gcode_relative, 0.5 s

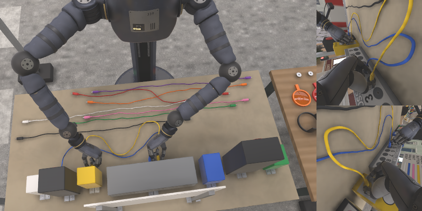R 635 -298 51, 71 -18 -68, 1 97 -24, 11, tips 15 28 124, 16 65 125, 6 44 73, -10 41 64, -22 40 58. L 629 7 51, 75 6 -65, 4 99 14, 10, tips 16 -28 124, 15 -65 126, 6 -42 72, -10 -41 63, -21 -39 58. Base. Camera 867 -47 1274, -38 6 -92, 11 99 2

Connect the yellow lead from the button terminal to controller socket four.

T1 G91 G1 X-12.3 Y-0.8 Z-0.9 A-0.2 B-0.7 C1.0 S10.7
T1 M100 (ring) 0.0 0.1 1.5
T2 G91 G1 X-13.0 Y-0.2 Z-2.4 A0.0 B1.1 C2.0 S10.4
T2 M100 (middle) 0.1 -1.4 2.1
T2 M100 (ring) 0.0 1.1 1.7
T2 M100 (little) -0.2 0.0 1.0
